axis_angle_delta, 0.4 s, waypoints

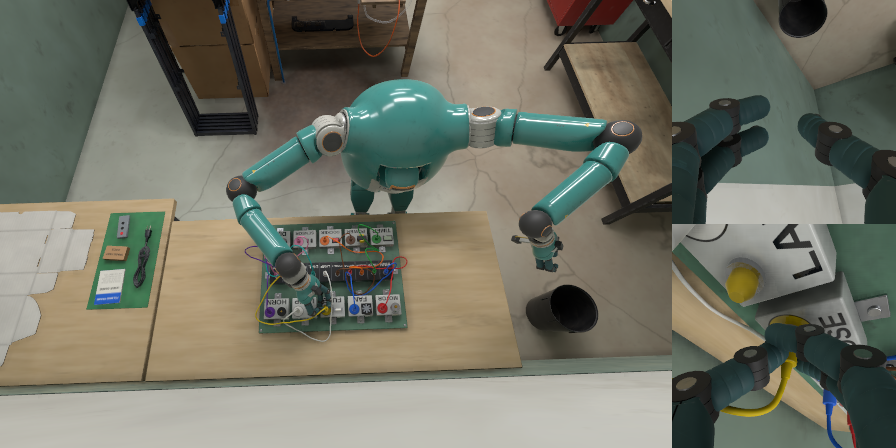R 549 -279 885, 40 37 -84, -87 45 -21, 0, tips 0 -6 142, 12 -4 143, -12 14 147. L 447 422 1018, 19 61 -77, -87 46 15, 18, tips 0 18 145, 12 -17 146, -12 -18 147. Base. Camera 690 -234 1951, -38 1 -93, 3 100 -1

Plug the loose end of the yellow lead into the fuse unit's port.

right position: 0.0 0.0 -1.0; rotation: -0.50 0.86 -0.09 0.5; gripper: 0.0; thumb: 0.0 2.4 -1.7; index: 0.0 -1.6 -1.0; middle: 0.0 -2.9 -1.5
left position: 0.1 -0.1 0.1; rotation: 0.10 -0.21 -0.97 0.5; gripper: 1.8; thumb: 0.0 0.0 0.0; index: 0.0 0.1 -0.1; middle: 0.0 0.0 0.0
base: 0.0 0.1 0.0
